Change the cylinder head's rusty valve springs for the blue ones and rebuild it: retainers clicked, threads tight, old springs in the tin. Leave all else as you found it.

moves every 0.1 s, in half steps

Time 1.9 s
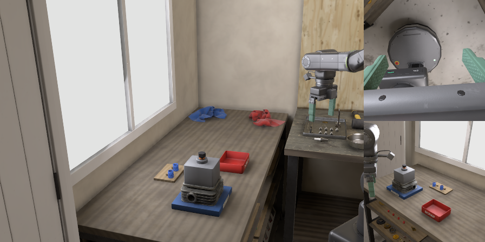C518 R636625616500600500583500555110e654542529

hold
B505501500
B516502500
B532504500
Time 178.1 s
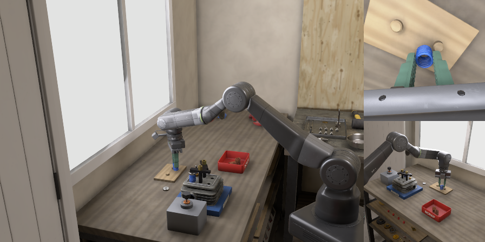C518 R487689657500600500480500598024e551595599

R505462494
R509458484
R516454464
R524452443
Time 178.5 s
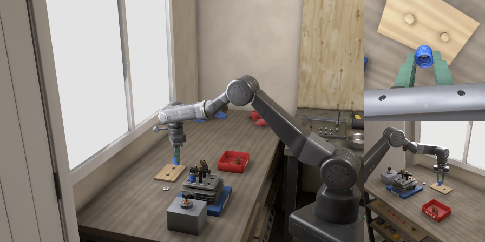C518 R489682653500600500481500598024e554588596

R530448427
R534442420
R533440417
R533440417
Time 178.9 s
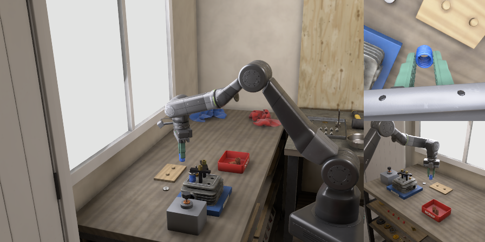C518 R496668634500600501480499598024e563573585

R533442417
R535442419
R535442419
R532442419
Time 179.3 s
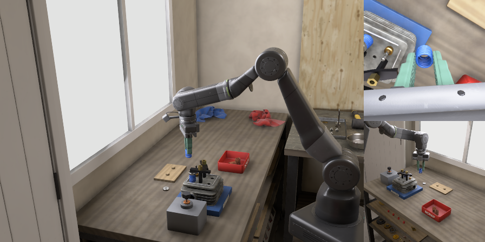C518 R503656616500600501481499598024e574561573

R532450422
R531464426
R526490443
R518514462
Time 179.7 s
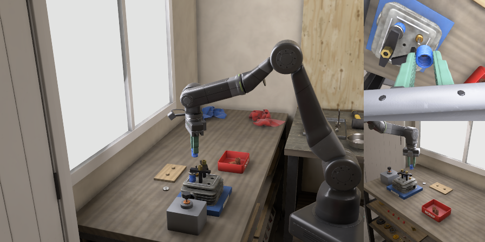C518 R508651602500600501481499598024e584554565

R509526481
R504524493
R503514500
hold
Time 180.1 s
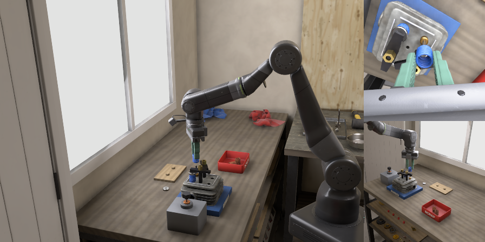C518 R509656601500600500480500598024e583554564

hold
hold
R503508500
R503522500
R503532500
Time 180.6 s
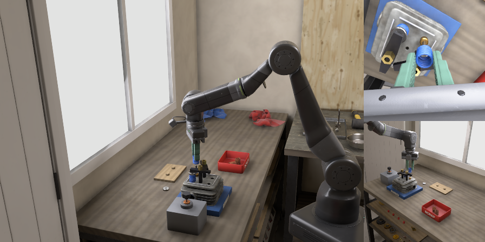C518 R509657601500600500481500598024e582554565

R503536500
R503536500
R503534500
R503528500
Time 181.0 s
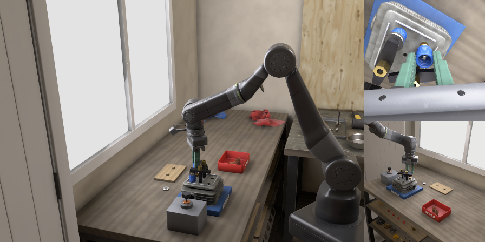C518 R509666601500600500481500598024e578557566

R503522500
R503516500
R503514500
R503508500
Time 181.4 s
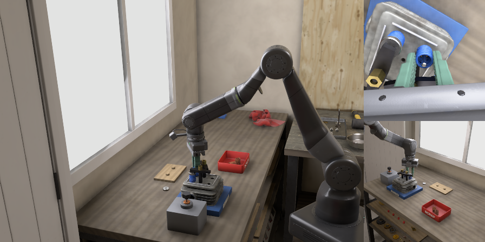C518 R509670601500600500481500598024e576558566

hold
hold
R503498500500500500513
hold
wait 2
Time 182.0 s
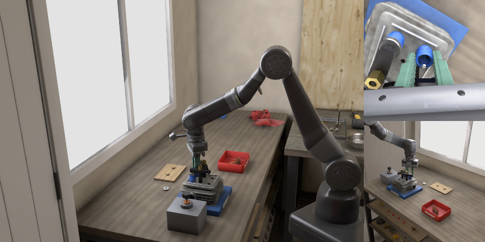C518 R509671601500600500481500598024e576558566

hold
hold
R503492500
R503482500
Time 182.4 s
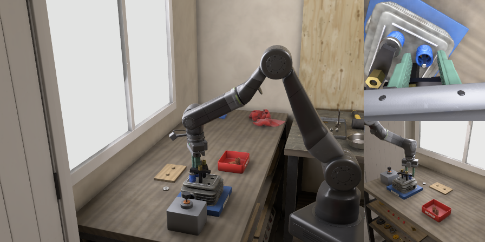C518 R509670601500600500481500598037e576558566

R503466500
R503450500
R500440500
R497440503
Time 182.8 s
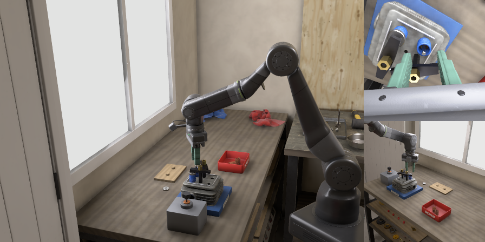C518 R509661601500600500481500598037e580555565

R484458509
R466484518
R449516527
R440544532
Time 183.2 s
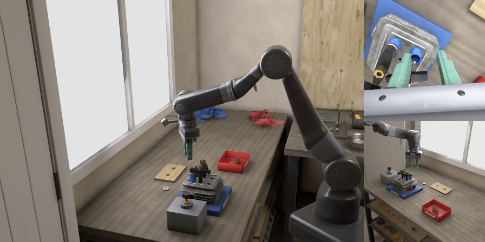C518 R500658605500600500481500598037e576558567

R440566532
R445576529
R449580527
R449580527
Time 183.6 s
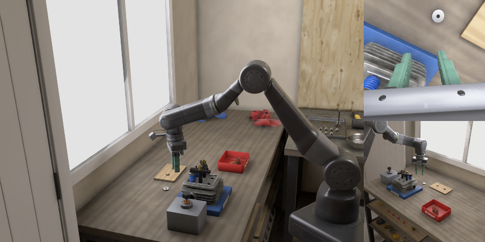C518 R487675612501600500480500598037e561571573

R450576526
R455568524
R466552518
R479534511
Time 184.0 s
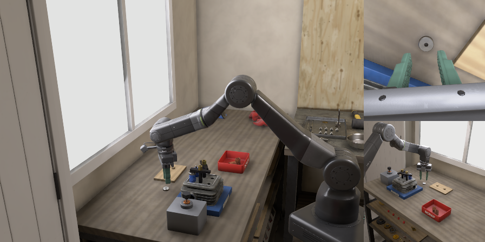C518 R478688616500600500481500598037e549584577

R490518505
hold
hold
hold
hold
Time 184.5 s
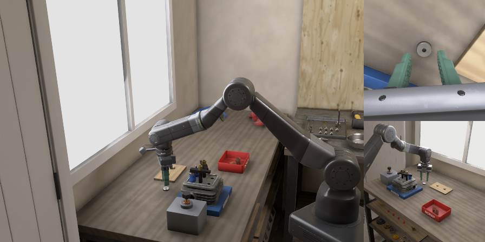C518 R477691617500600500481500598037e548586578

R500506500500500500503
R500516500
R503524500
R503528500
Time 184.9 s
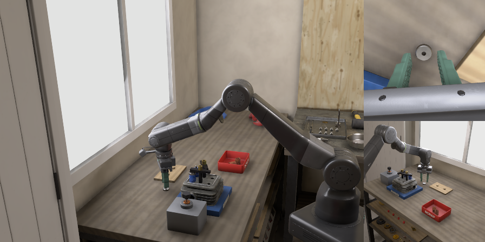C518 R477694617500600500481500598039e547588578

R503526500
R503518500
R503508500
hold
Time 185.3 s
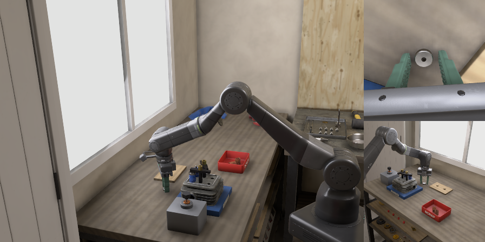C518 R477699617500600500481500598040e545590579

R501498499
R501496499499500501460
hold
R503498500
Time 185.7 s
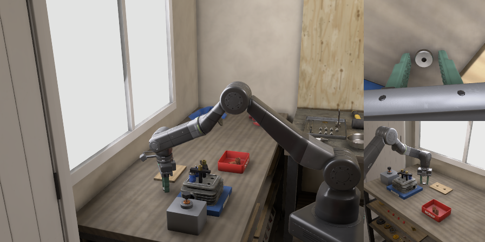C518 R477699617500600500481500598040e545590579

hold
hold
hold
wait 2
R503484500
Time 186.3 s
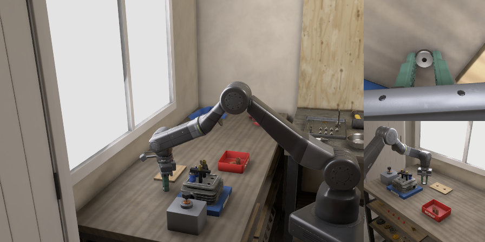C518 R477699617500600500481500598024e545590579

R504468498
R514448494
R528432487
R543418479
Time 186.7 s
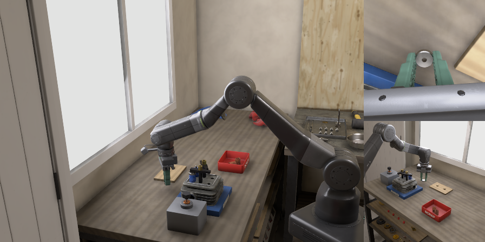C518 R478691616499600500481500598024e550583577

R554410473
R559406470
R561406471
R563410471
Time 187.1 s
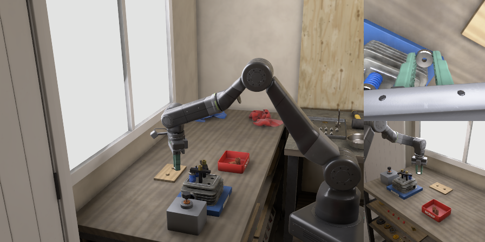C518 R491669609499600500480500598024e564567571

R565416469
R567434466
R566460468
R550494474
